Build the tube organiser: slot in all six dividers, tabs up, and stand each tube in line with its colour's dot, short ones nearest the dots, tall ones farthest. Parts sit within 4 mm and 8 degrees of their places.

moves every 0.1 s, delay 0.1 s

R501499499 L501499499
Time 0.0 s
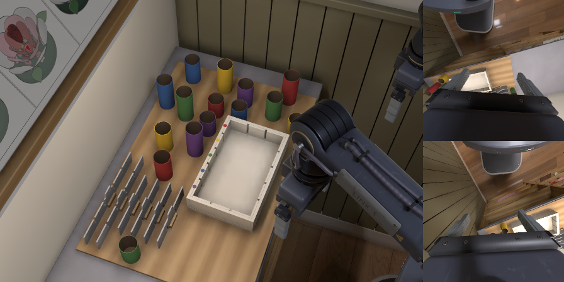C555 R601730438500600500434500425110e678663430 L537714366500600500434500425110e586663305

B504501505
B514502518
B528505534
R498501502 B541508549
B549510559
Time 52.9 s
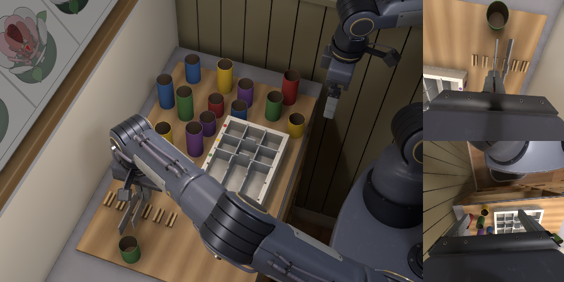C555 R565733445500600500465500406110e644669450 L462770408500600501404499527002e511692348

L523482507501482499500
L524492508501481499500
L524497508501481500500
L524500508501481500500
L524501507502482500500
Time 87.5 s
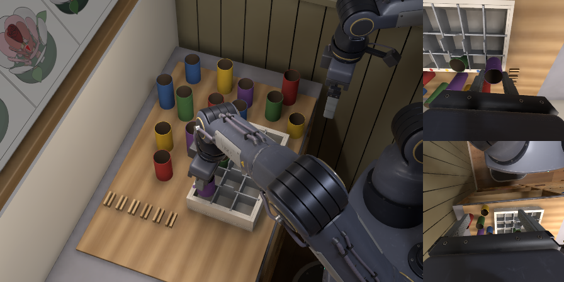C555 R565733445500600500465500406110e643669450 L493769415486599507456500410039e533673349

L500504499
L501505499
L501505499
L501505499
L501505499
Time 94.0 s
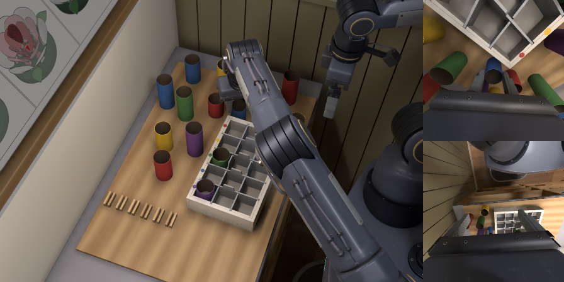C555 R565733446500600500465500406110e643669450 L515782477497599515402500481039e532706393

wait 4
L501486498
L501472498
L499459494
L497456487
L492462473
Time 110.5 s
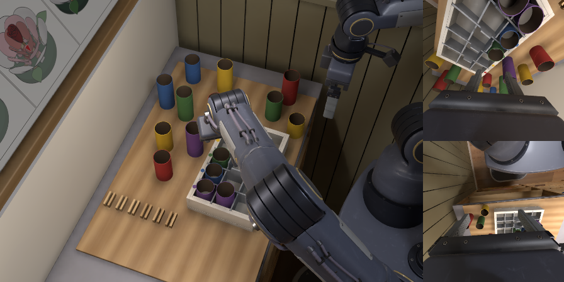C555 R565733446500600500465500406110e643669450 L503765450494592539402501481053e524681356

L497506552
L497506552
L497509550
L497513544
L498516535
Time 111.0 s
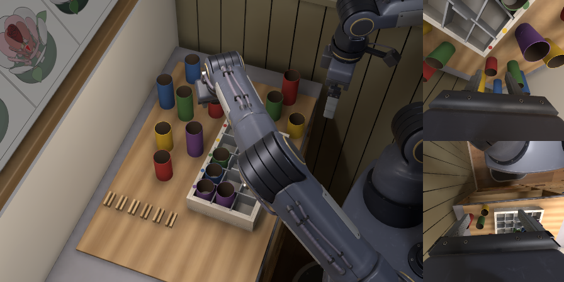C555 R565733446500600500465500406110e644668450 L501770477493592538402501481053e524698381

L499515520
L499510507
L500505501
hold
hold
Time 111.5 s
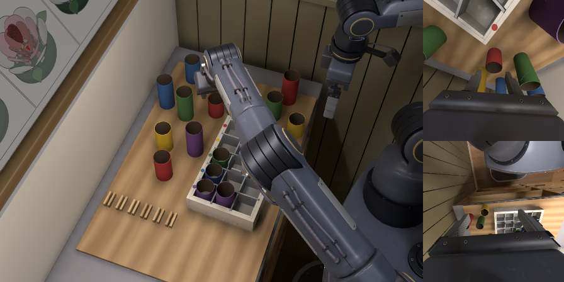C555 R565733446500600500465500406110e644668450 L501775483493592538402500481053e525704386

hold
L500508498
L500516498
L500517498
L500511499
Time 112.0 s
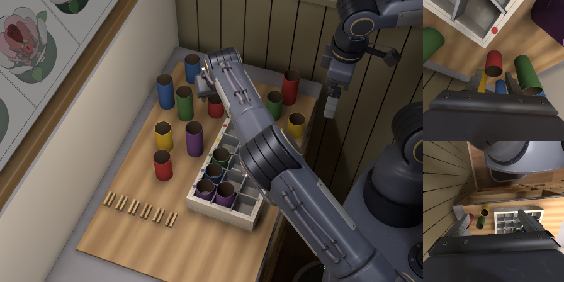C555 R565733446500600500465500406110e644668450 L500780483493592538402500481053e525706387

hold
L501501499
hold
L501499499500500500483
hold
hold
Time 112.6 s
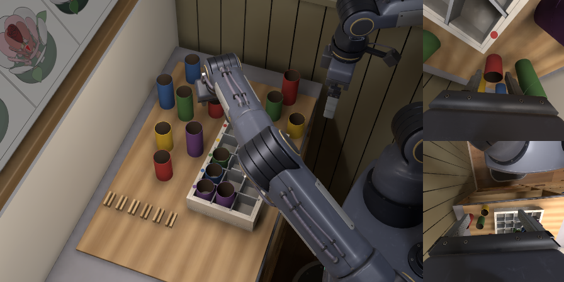C555 R565733446500600500465500406110e644668450 L500782483493592538402500481053e524707387

hold
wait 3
L500499498500500500494
hold
hold
L501499499
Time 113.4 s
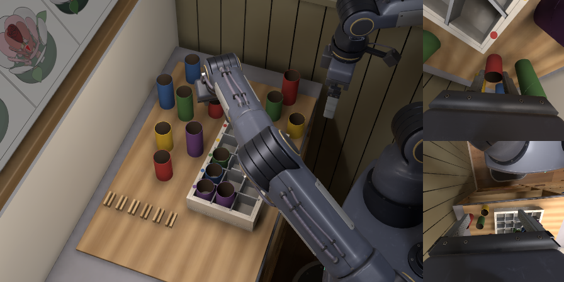C555 R565733446500600500465500406110e644668450 L500782483493592538402500481040e524706387

L501494498
L502484497
L505473491
L509466482
L512466477
L513472475500500500500
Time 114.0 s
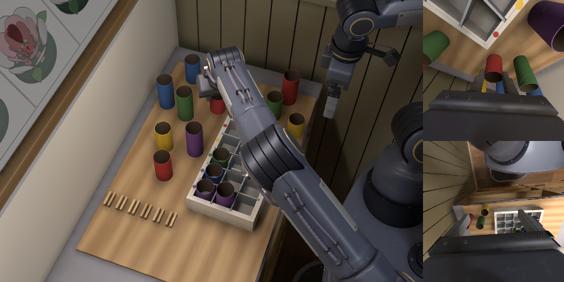C555 R565733446500600500465500406110e644668450 L503770478493592539402500481039e526695380

L512480477
L510486481
L510490481
L513491475
L513498473
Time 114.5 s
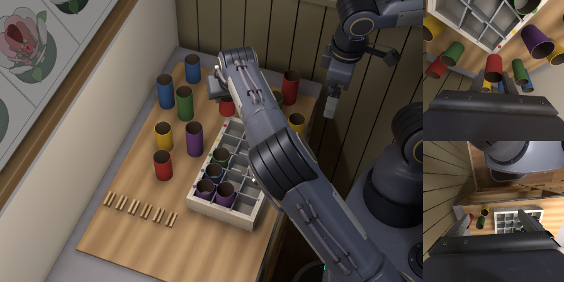C555 R565733446500600500465500406110e643668450 L510761465492592539402500481039e528684369

L510510478
L506517487
L503515494
L502509498
hold
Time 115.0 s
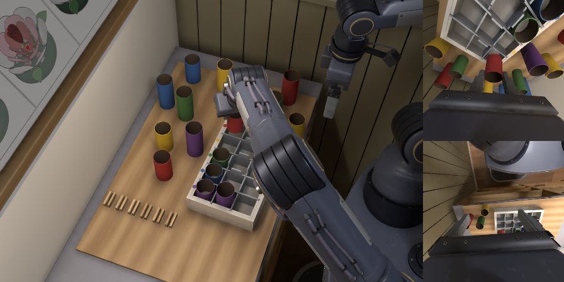C555 R565733446500600500465500406110e643668450 L512767459493592538402500481039e528682366

hold
hold
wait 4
L501500499
L501501499
L501503499
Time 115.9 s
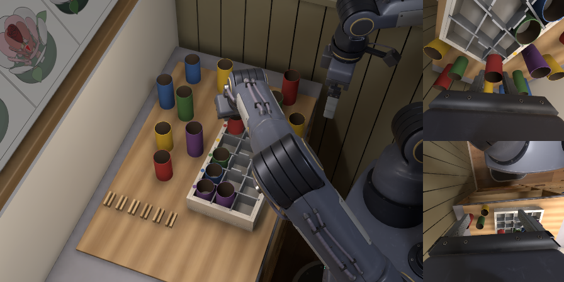C555 R565733446500600500465500406110e643668450 L513768459493592538402500481039e528682366

L501504499
L501505499
L500505499
L500505499
L501505499
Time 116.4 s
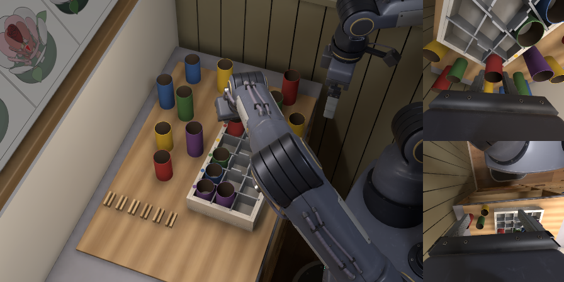C555 R565733446500600500465500406110e643668450 L513771459493592538402500481039e528683367

L501505499
L501505499
L500505498
L500505498
L501505499
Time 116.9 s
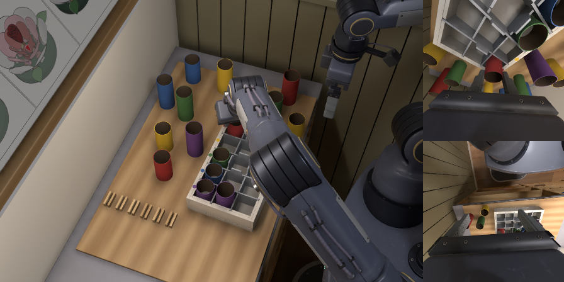C555 R565733446500600500465500406110e643668450 L513775459493592538402500481039e527684368

L501505499e495505500
L501505499e495505500
L500505499e498503501
L500505499e499502502
L501505499e499502502
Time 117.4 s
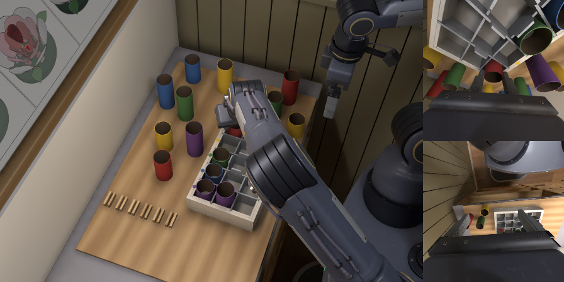C555 R565733446500600500465500406110e643669450 L513777459493592538402500481039e526686368

L500505499e499502502
L500503499500500500510e499502501
Le500501500
hold
hold
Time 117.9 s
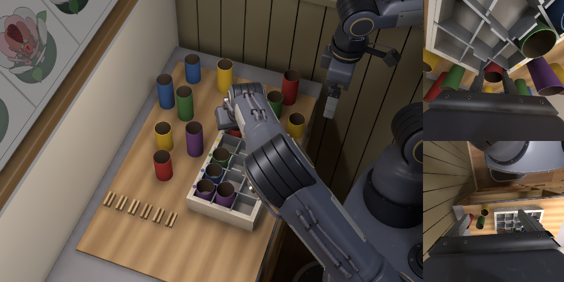C555 R565733446500600500465500406110e644669450 L513779459493592538402500481048e526687369

hold
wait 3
R502491501 L501489499
R503481503 L502480500500500500504
R505475509 L507477504499500499500
R506474515 L515482509496500499500
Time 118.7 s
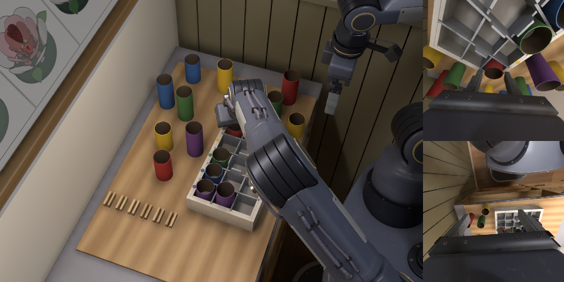C555 R566727448499600500465500406110e645669450 L514773460493592538402501481049e527685368

R506479515 L524490518494500499500
R506484513 L532496524492500499500
R507486514 L536499527490500498500
R508485516 L537499527490500498500
R507488515 L533500524492500499500
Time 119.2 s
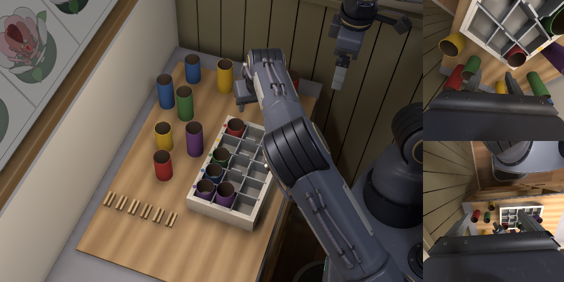C555 R570718457500600500465499406110e647670449 L530770473496597523402501481053e537690384

R505493510 L526500518494500499500
R503497504 L517500512496500499500
L510499507498500500500
R500499499 L505499502499500500500
hold
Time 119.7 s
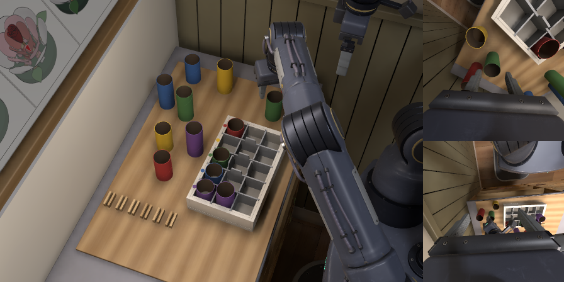C555 R571716460500600500465500406110e647670449 L538770479497599516402500480053e543696393

hold
hold
L500508499
L500516499
L500517499
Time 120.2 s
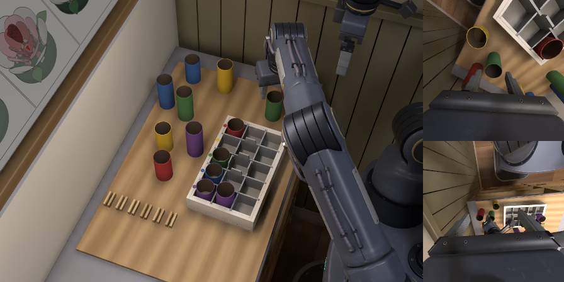C555 R571716460500600500465500406110e647670449 L538775479497599515402500480053e543697394

L501511499
L501505498
hold
L500499499
L500499499500500500482
hold
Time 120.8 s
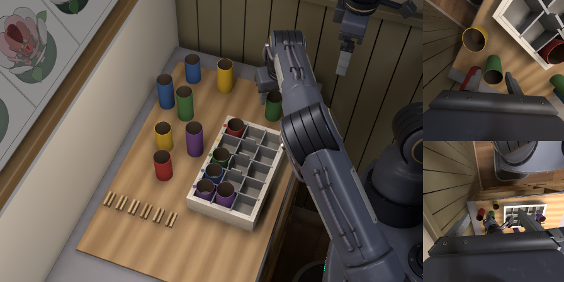C555 R571716460500600500465500406110e647670449 L538777479497599515402500481053e542698394

L501499499
hold
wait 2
L501499499500500500493
hold
hold
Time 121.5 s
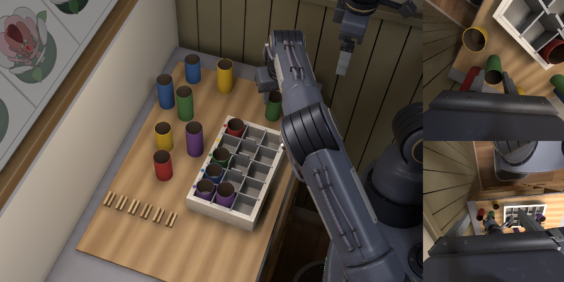C555 R571716460500600500465500406110e647670449 L538777479497599515402500481039e543699395

hold
L499489497500500500505
L497479493
L493469484
L489466474
L484468466
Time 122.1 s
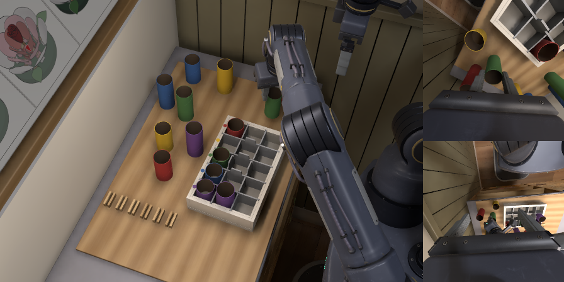C555 R571716460500600500465500406110e647670449 L536768475497599516402500481039e541691388

L482474462500500500500
L483480463
L485484467
L488489474
L491493480
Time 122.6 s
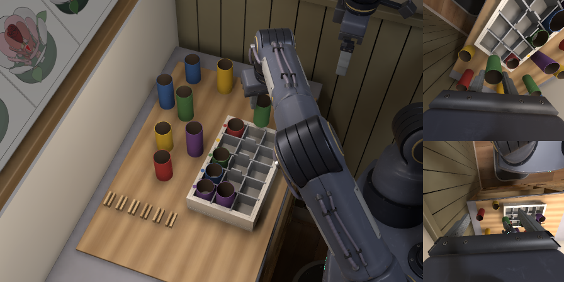C555 R571716460500600500465500406110e647670449 L527756457497599516402500481039e536680371

L489492475
L485491467
L481493459
L480498458e491491465
L483507465
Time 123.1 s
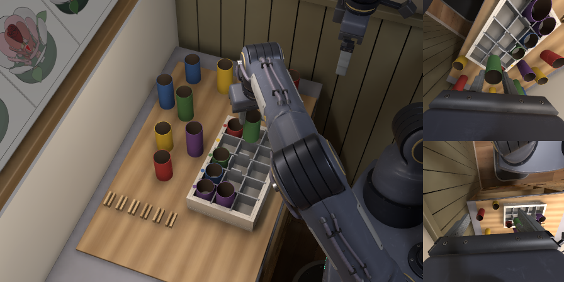C555 R571716460500600500465500406110e647670449 L519753441497599516402500481039e533674355

L489516475
L494517486
L498511494
L501505498
hold
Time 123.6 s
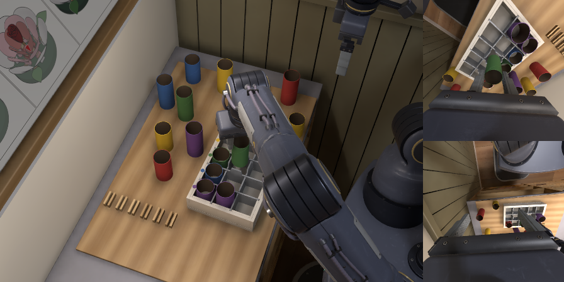C555 R571716460500600500465500406110e647670449 L514760432497599515402500481039e531674351

hold
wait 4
L501501499
L501503499
L501505499500500501500
L501505499
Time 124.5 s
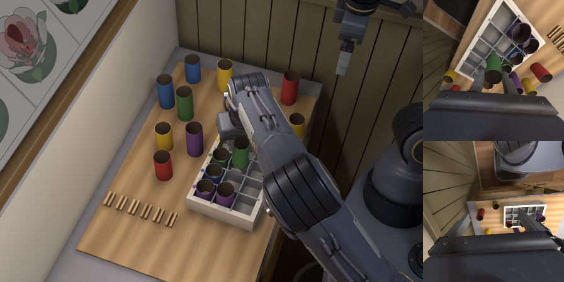C555 R571716460500600500465500406110e647670449 L514761432497599516402500481039e531674352

L501505498
L500505498
L500505499
L501505499
L501505499
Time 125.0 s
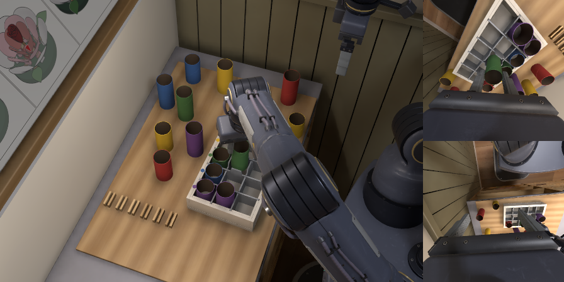C555 R571716460500600500465500406110e647670449 L514764432496599515402499481039e531675352

L501505499
L501505499
L501504499
L501504499
L501505499
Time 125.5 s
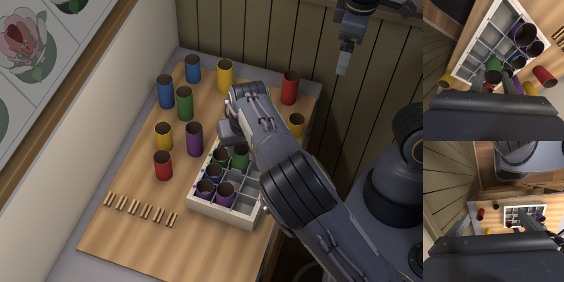C555 R571716460500600500465500406110e647670449 L515767432496599515402499481039e530676353

L501505499
L500505499
L500505499
L501505498
L501505498
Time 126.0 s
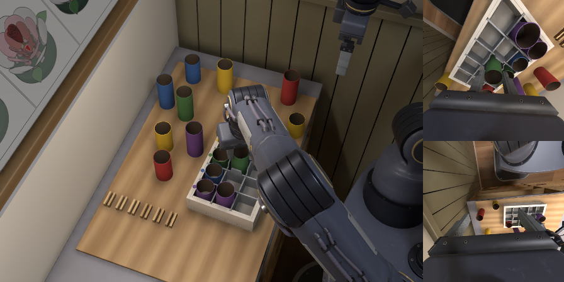C555 R571716460500600500465500406110e647670449 L514770432496599515402499481039e529677354

L501505499
L501505499
L501504499
L500504499
L500505499
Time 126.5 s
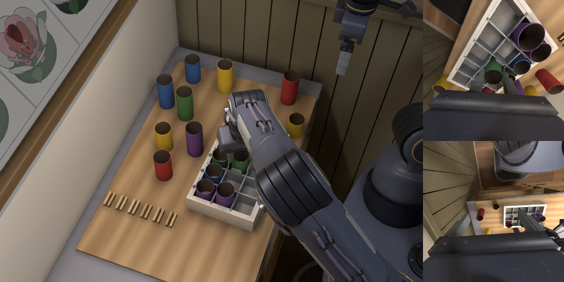C555 R571716460500600500465500406110e647670449 L514773432496599515402499481039e529677355

L501504499500500500511
hold
L501499499
hold
hold
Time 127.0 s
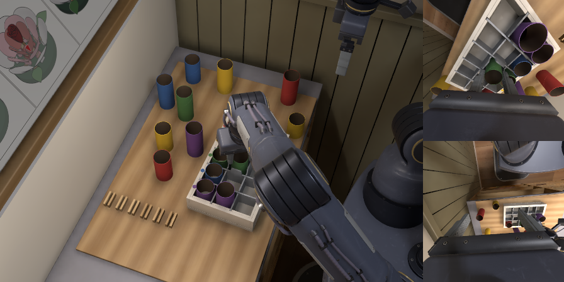C555 R571716460500600500465500406110e647670449 L514774432496599515402499481049e528678356

hold
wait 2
L500489499
L499480499500500500504
L493482499499500500500
L483489500
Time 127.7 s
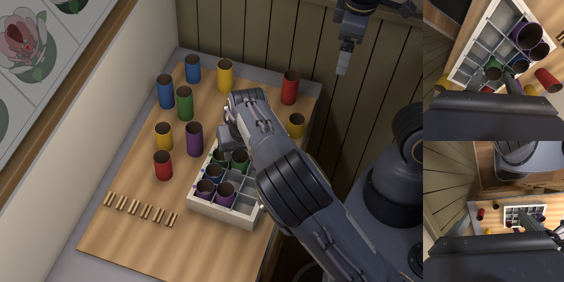C555 R571716460500600500465500406110e647670449 L514769432496599515402499481050e529677354

L469497500497500499500
L458501500496500499500
L452503501495500499500
L450503500495500499500
L451503501496500500500
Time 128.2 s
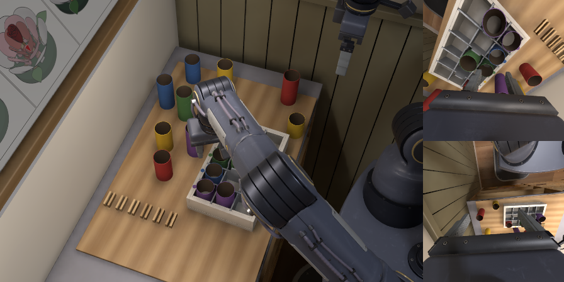C555 R571716460500600500465500406110e647670449 L491769433499600507402500481054e521686360

L451503501496500500500
L456503500496500500500
L464502500497500500500
L475501500498500500500
L486500499
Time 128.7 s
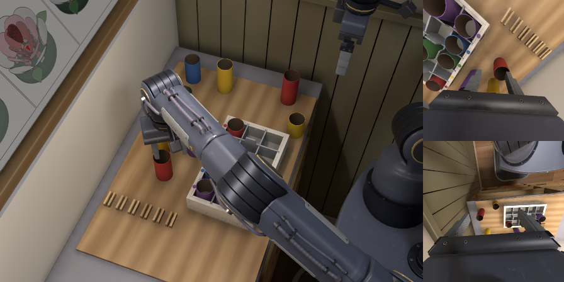C555 R571716460500600500465500406110e648670449 L471770434500600501402500481054e514701369

L494499499
hold
hold
hold
L501508499499500500500
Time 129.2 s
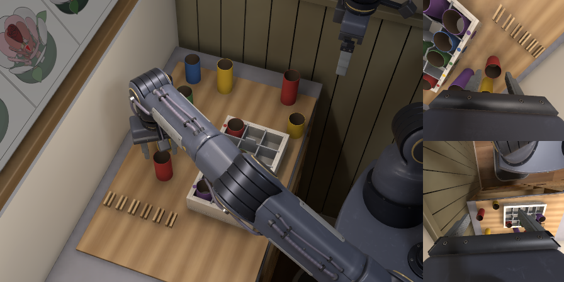C555 R571716460500600500465500406110e648670449 L468771434500600501402500481054e513702370

L501517499
L501517499
L501512499
L500505499
hold
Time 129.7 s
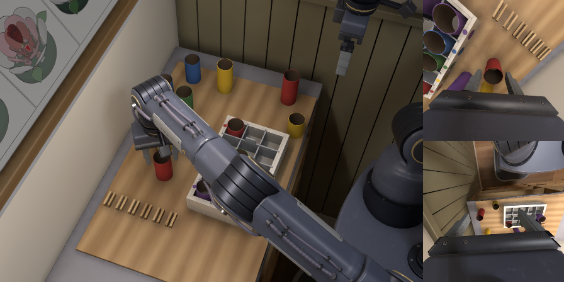C555 R571716460500600500465500406110e648670449 L468778434500600500402500481054e513704371

hold
L501499498501500500482
hold
hold
hold
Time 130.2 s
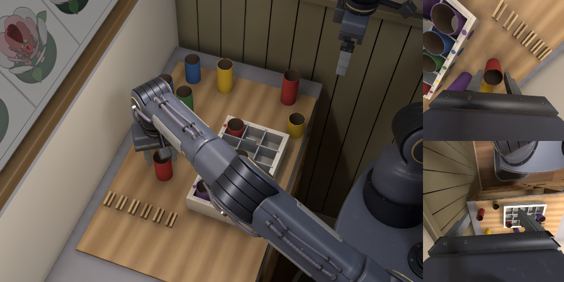C555 R571716460500600500465500406110e648670449 L468777434500600500402500481040e512704370

hold
hold
L501500499500500500494
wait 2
L501488499
L502475500
L507462502
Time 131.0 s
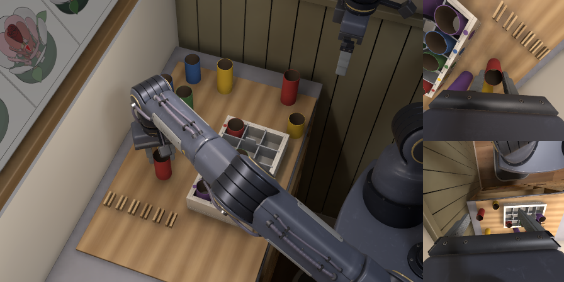C555 R571716460500600500465500406110e648670449 L468773434500600500402500481039e513702370

L515456504
L525456508
L534463511
L540472513
L545478515
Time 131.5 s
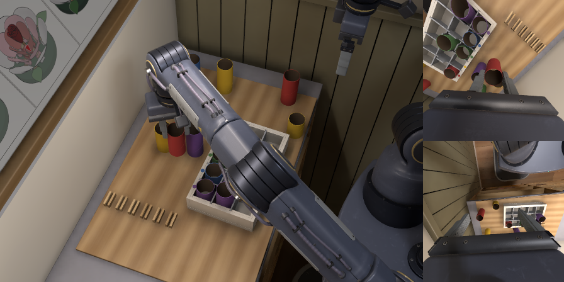C555 R571716460500600500465500406110e648670449 L485751440500600500402500481039e522692371

L548485516
L548490516
L548494516
L549498516e515492506
L548505515e513495507
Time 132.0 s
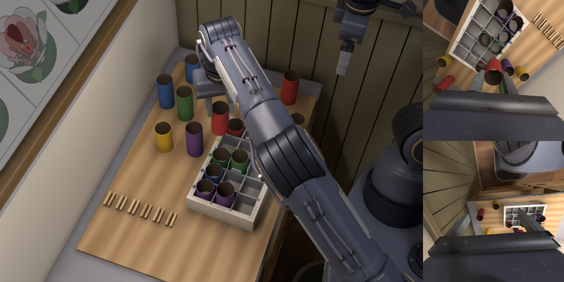C555 R571716460500600500465500406110e647670449 L511748449500600500402500481039e532685373

L545512514
L533520511
L521525507
L511522502
L504513499
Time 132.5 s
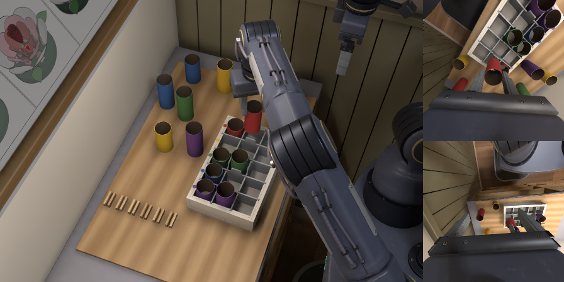C555 R571716460500600500465500406110e647670449 L524759454500600500402500481039e535685377

L501505499
L501501499
hold
hold
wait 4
L501500498501499500500
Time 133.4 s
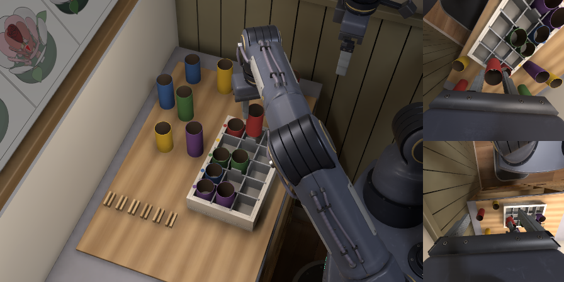C555 R571716460500600500465500406110e647670449 L524760454500600500402500481039e535685378

L501501497
L500502498
L500504498
L500505499
L501505499
